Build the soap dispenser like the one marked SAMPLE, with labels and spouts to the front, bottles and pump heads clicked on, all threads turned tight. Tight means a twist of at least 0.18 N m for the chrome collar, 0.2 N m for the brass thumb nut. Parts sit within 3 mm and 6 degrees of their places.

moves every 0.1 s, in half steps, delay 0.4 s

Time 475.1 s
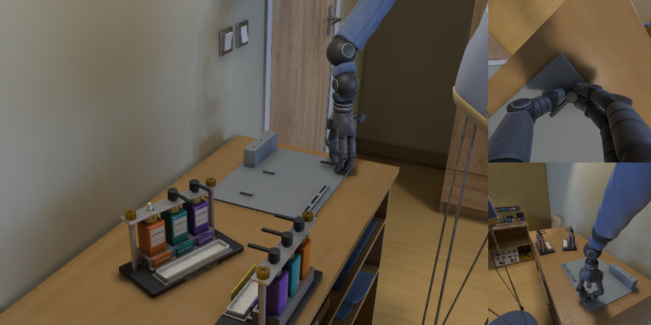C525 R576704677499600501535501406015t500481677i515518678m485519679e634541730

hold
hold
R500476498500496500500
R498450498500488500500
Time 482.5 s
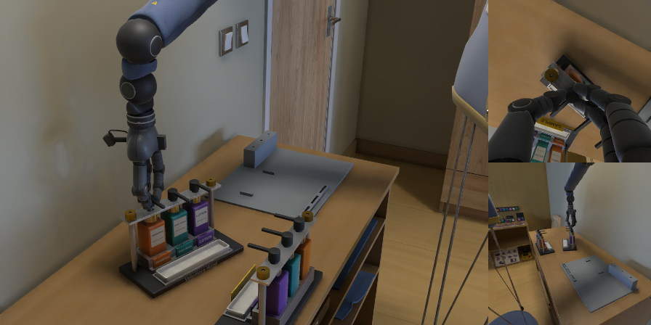C525 R447663541501600499511500599010t500484676i515516677m485517678e506533621

hold
Ri500482493m500479491
R502500498t500528486i500477490m500474488
R502504498t500529484i500476489m500473487
R502508498
R502512498
R502516498
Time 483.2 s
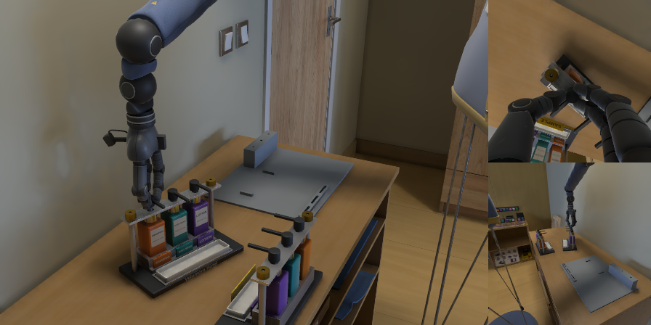C525 R447663541501600499511500599010t500484676i515516677m485517678e506533621

R502518498
R502522498
R502522498t500530483i500478490m500475489
R502520498
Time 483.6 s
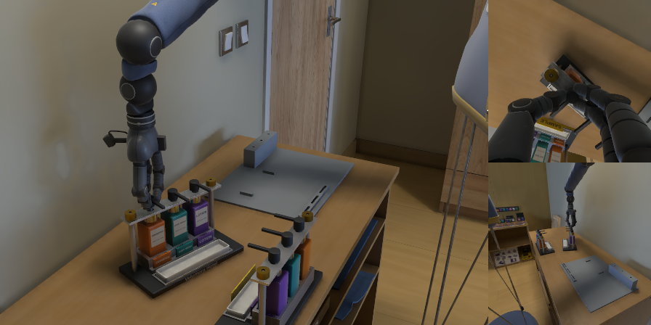C525 R447663541501600499511500599009t500485676i515516677m485517677e506533621

hold
hold
R502508498t500520491i500485495m500483494
R502496498500500500500t500505498i500496499m500495499
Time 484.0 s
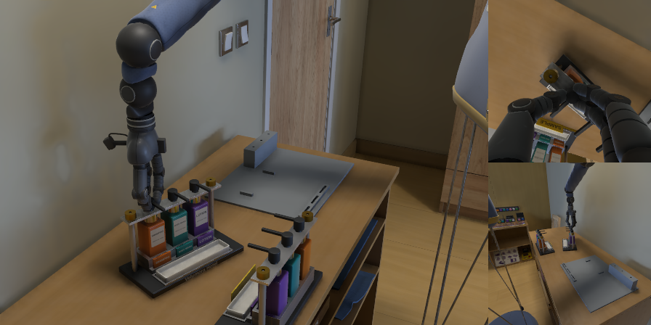C525 R447665541501600500511500599009t500485675i515516676m485517677e506534620

R502494498t500499500i500501500m500501500
R502492498t500498500i500502500m500502500
R504478499t500497499i500503499m500503499
R506462499t500494500i500504500m500504500
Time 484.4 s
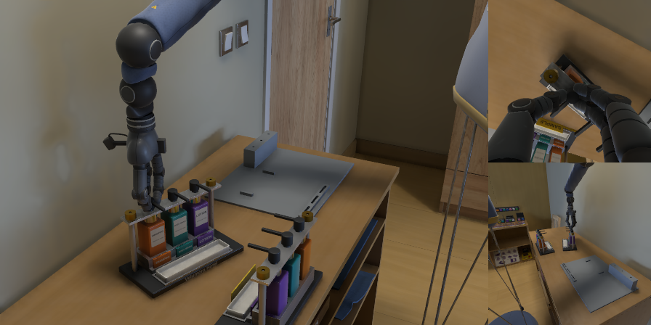C525 R447664541501600500511500599009t500485675i515516677m485517677e506534619

R525446498t500493500i500506500m500505499
R547438497t500494501i500504501m500503500
R565440496
R575450497500500500500m500500501
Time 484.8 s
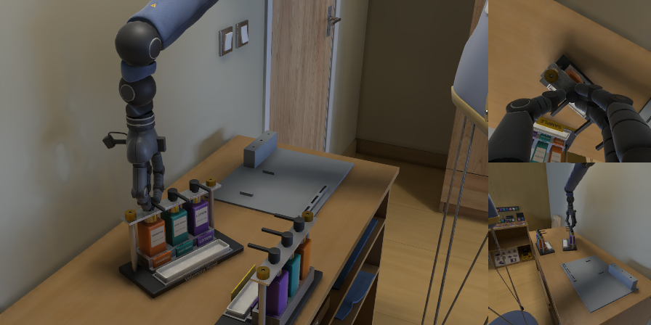C525 R447663541501600500511500599015t500482676i515519677m485521678e506533620

R578458495
R574466495502500500500e509462520
R553482496e505460505
R533498495e501478494
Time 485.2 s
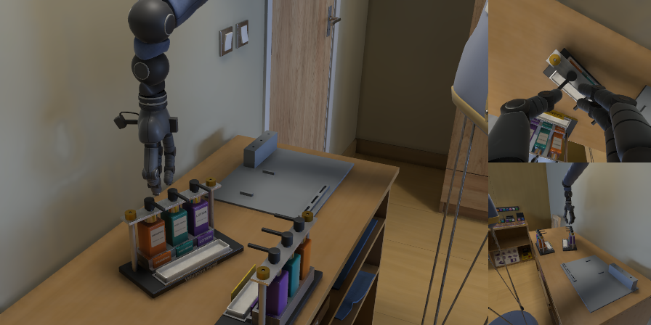C525 R456651540501600500511500599026t500475676i515524678m485524677e508526627

R517502496e500496500
R506500499
hold
hold
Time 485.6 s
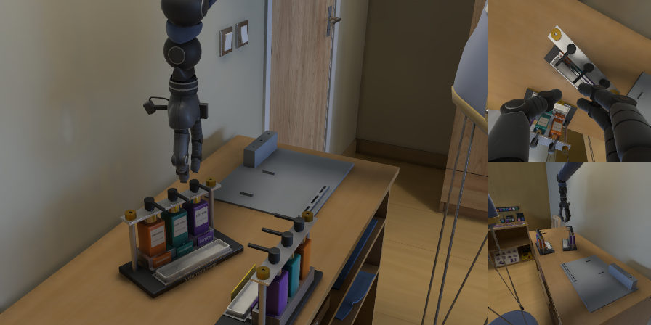C525 R470644540499600500511500599027t500475676i515524678m485524678e510518632

hold
hold
hold
R505498497
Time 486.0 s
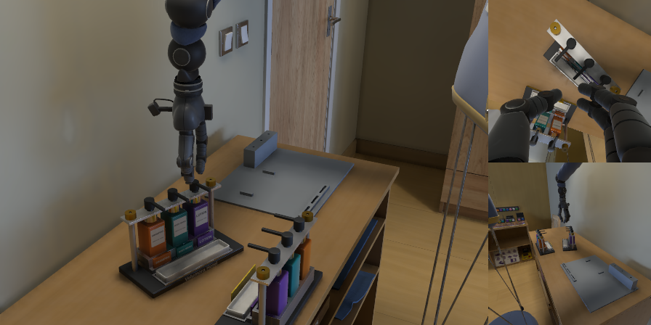C525 R472645540500600500511500599027t500475676i515524678m485524678e510517632

hold
hold
hold
hold
hold
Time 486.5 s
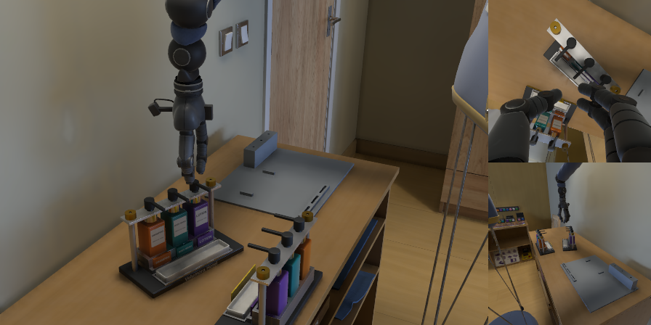C525 R472645540500600500511500599027t500475676i515524678m485524678e510517632

hold
hold
hold
hold
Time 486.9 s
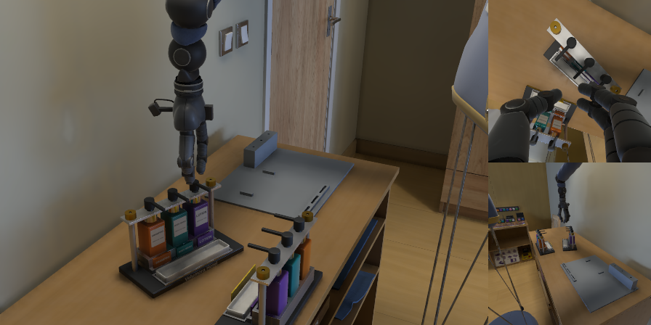C525 R472645540500600500511500599027t500475676i515524678m485524678e510517632

hold
hold
hold
hold
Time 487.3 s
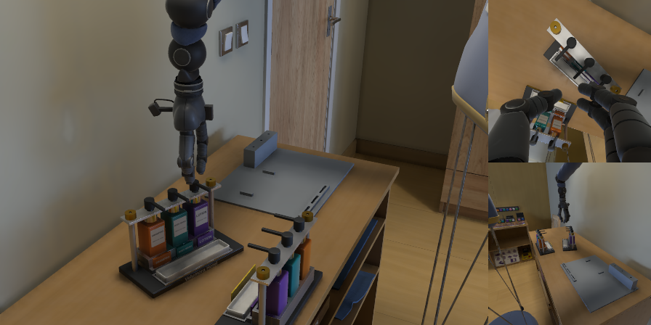C525 R472645540500600500511500599027t500475676i515524678m485524678e510517632

done
